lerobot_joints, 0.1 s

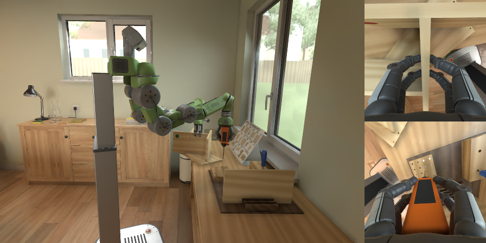R joints -12 26 67 15 54 -142 102, 608 -94 978, -2 -3 -100, 81 -58 0, 30, tips 19 -23 145, 18 23 145, -18 26 146, -18 -25 146. L joints 8 13 61 35 55 -141 101, 590 268 912, 0 0 -100, -58 -82 0, 8, tips 19 12 145, 18 -12 146, -18 -11 146, -18 13 146. Torso joints 687. Base. Camera -108 -1219 1362, 34 92 -20, 94 -35 1
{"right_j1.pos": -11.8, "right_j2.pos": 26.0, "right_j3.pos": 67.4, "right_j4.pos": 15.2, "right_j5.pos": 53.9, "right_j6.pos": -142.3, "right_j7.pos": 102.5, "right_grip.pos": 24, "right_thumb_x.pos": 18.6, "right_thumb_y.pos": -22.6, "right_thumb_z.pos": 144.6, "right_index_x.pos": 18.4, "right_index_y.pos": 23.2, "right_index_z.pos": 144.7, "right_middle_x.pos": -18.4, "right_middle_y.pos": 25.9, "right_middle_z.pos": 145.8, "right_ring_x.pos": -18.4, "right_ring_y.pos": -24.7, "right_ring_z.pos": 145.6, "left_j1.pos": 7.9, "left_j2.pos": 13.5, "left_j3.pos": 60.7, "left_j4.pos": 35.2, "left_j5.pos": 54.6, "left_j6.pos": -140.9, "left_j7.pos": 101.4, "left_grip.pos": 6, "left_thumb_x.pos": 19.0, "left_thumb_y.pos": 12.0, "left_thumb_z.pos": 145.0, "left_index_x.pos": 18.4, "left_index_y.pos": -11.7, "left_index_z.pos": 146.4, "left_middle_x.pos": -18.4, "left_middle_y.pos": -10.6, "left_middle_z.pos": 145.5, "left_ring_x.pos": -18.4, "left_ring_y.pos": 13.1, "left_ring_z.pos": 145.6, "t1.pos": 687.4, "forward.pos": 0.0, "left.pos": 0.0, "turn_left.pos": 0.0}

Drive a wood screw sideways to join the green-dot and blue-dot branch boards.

{"right_j1.pos": -11.8, "right_j2.pos": 25.9, "right_j3.pos": 67.4, "right_j4.pos": 15.4, "right_j5.pos": 53.9, "right_j6.pos": -142.2, "right_j7.pos": 102.4, "right_grip.pos": 12, "right_thumb_x.pos": 17.2, "right_thumb_y.pos": 12.5, "right_thumb_z.pos": 126.5, "right_index_x.pos": 19.4, "right_index_y.pos": -25.8, "right_index_z.pos": 111.7, "right_middle_x.pos": -16.4, "right_middle_y.pos": -25.1, "right_middle_z.pos": 115.7, "right_ring_x.pos": -16.4, "right_ring_y.pos": 25.3, "right_ring_z.pos": 114.6, "left_j1.pos": 8.0, "left_j2.pos": 13.4, "left_j3.pos": 61.3, "left_j4.pos": 35.1, "left_j5.pos": 55.2, "left_j6.pos": -141.2, "left_j7.pos": 101.3, "left_grip.pos": 0, "left_thumb_x.pos": 18.7, "left_thumb_y.pos": -21.6, "left_thumb_z.pos": 121.9, "left_index_x.pos": 18.4, "left_index_y.pos": 36.9, "left_index_z.pos": 106.2, "left_middle_x.pos": -18.4, "left_middle_y.pos": 34.7, "left_middle_z.pos": 107.9, "left_ring_x.pos": -18.4, "left_ring_y.pos": -34.7, "left_ring_z.pos": 107.9, "t1.pos": 687.8, "forward.pos": 0.1, "left.pos": -0.2, "turn_left.pos": 0.0}
